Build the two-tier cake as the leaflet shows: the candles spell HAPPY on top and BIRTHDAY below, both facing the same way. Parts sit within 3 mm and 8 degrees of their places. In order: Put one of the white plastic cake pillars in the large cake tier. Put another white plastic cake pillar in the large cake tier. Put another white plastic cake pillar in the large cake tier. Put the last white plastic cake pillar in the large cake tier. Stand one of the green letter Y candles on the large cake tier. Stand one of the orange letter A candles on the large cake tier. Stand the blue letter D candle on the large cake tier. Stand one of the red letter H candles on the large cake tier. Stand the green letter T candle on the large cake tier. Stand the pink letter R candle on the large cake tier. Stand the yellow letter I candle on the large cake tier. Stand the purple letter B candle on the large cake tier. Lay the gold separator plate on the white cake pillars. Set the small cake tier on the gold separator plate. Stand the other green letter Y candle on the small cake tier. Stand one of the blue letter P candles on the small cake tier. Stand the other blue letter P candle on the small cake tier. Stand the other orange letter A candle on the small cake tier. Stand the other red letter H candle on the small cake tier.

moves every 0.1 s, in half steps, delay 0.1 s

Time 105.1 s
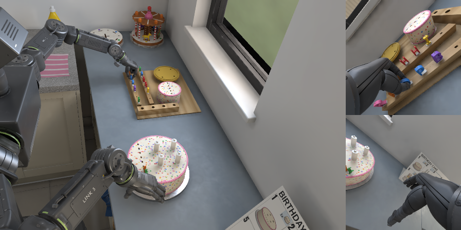C543 R501701376500600500599500516080t513490603i518589604m503590605r489590602l476588586e438658307 L474750591500600500404499471000t513470604i514453605m505463559r492466553l482467548e391676554

Lm500500497r500500498l500500498
hold
hold
L500482498
L500462498r500499499l500499499
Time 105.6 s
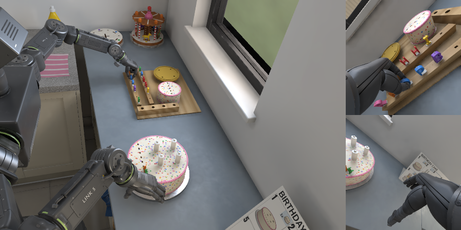C543 R501701376500600500599500516080t513490603i518589604m503590605r489590602l476588586e438658307 L474750591499600500404499471000t513470604i514453606m505463556r492466551l482467546e391676554

L502436498
L502418491
L514404472498502500500
L530400451494504501500
